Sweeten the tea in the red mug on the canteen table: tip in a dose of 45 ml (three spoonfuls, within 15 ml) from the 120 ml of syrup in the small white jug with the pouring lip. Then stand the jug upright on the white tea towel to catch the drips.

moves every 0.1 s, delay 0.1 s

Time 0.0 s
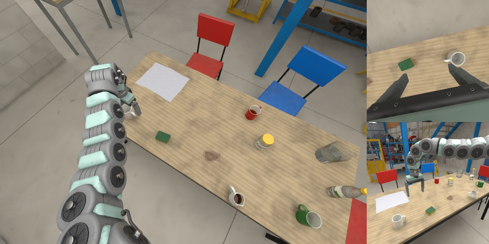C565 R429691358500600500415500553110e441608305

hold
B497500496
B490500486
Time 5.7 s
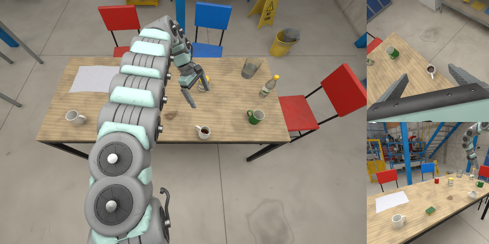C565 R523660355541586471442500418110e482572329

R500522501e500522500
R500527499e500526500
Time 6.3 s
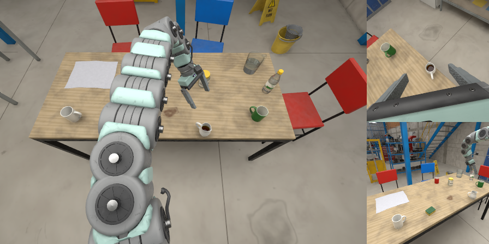C565 R523661355541586471442500418110e482571329

R500524500e500524500
R500524500e500524500
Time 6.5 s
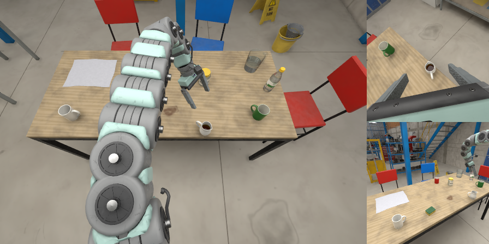C565 R523662355541586471442500418110e482573329

R500522500e500522500
R500523500e500522500
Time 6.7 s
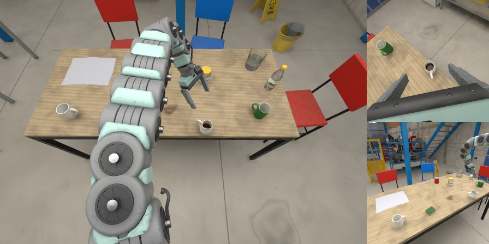C565 R523662355541586471442500418110e482573329

R500521500e499520499
R500522500e500521499
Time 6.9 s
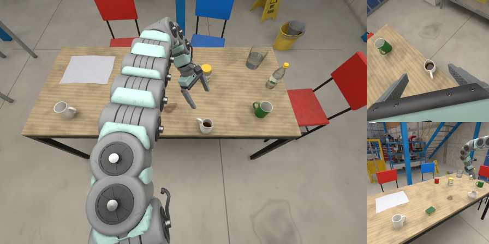C565 R523662355541586471442500418110e482573329

R500522501e500522500
R500524500e500524500
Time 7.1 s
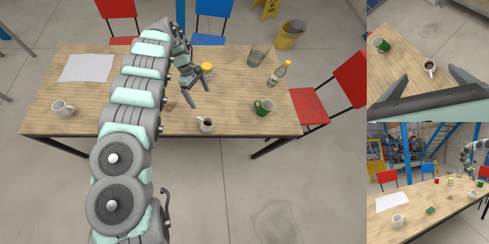C565 R523662355541586471442500418110e482573329

R500524500e500523499
R500523500e500523499
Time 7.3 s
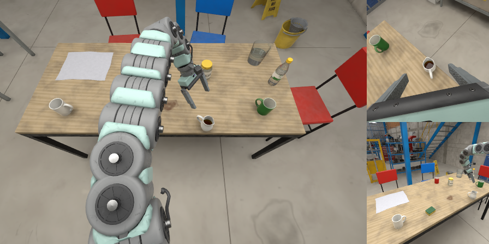C565 R523662355541586471442500418110e482572329

R500524500e500524499
R500524500e500523500
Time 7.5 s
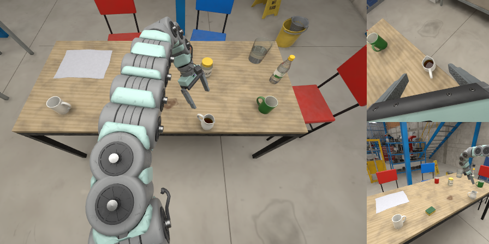C565 R523662355541586471442500418110e482573329

R500523500e500523500
R500523500e500523499
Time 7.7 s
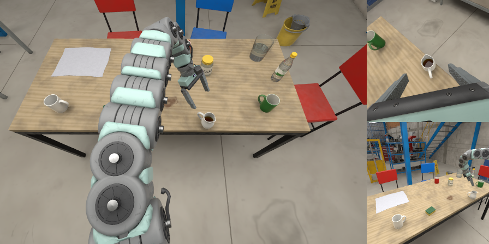C565 R523662355541586471442500418110e482572329

R500524500e499524499
R500524500e500523499
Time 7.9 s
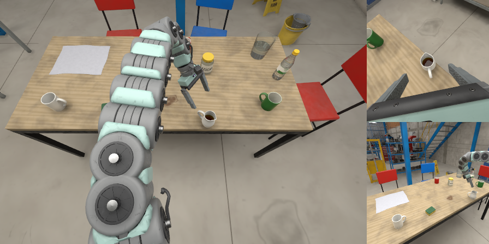C565 R523662355541586471442500418110e482573329

R500523500e500523500
R500522500e500522500
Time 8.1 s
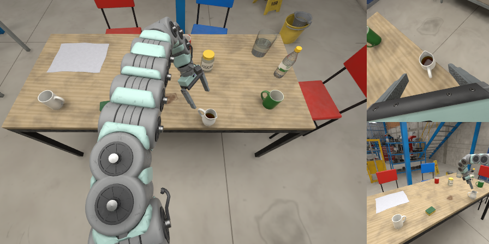C565 R523662355541586471442500418110e482573329

R500520500e500521499
R500517500e500517499
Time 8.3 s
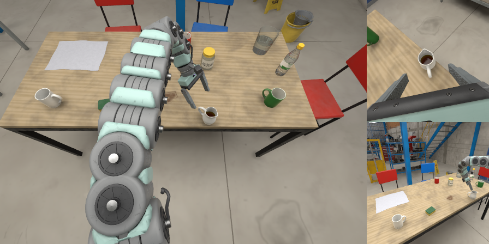C565 R523661355541586471442500418110e482571329

R500513500e500514500
R500508500e500507500
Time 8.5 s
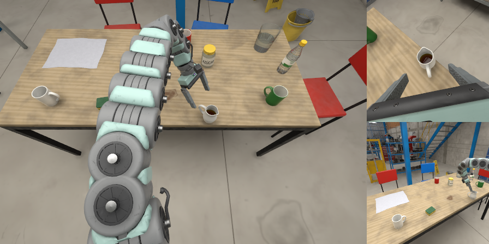C565 R523660355541586471442500418110e482570329

Re500502500
hold
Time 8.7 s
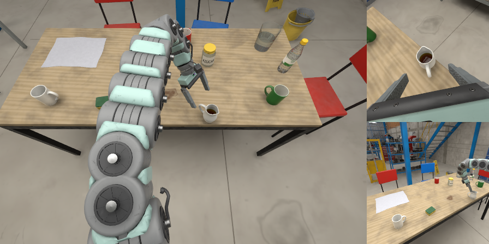C565 R523660355541586471442500418110e482571329

R500500501
hold
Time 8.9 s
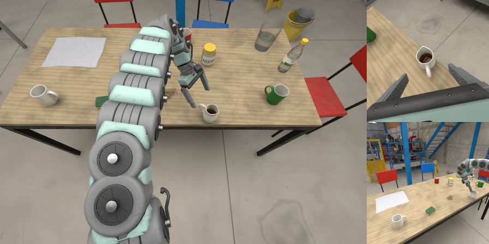C565 R523660355541586471442500418110e482571329

hold
hold
